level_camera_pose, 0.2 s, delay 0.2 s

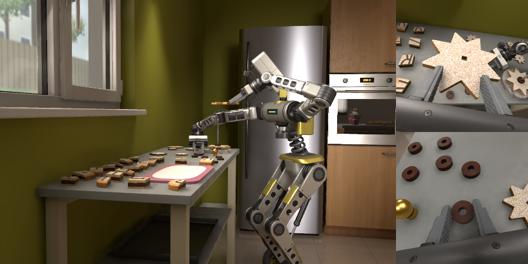R 7 236 2197, 5 64 -77, -100 0 -6, 35. L 183 -52 1981, -79 53 30, 36 0 93, 61. Base. Camera 1072, 0 5 100, 100 -1 0
R502559799505564423400500494035 L546487745421553530536500593061 B500500500

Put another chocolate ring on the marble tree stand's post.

R502553801505564423400500494032 L546488750424553537544500590058
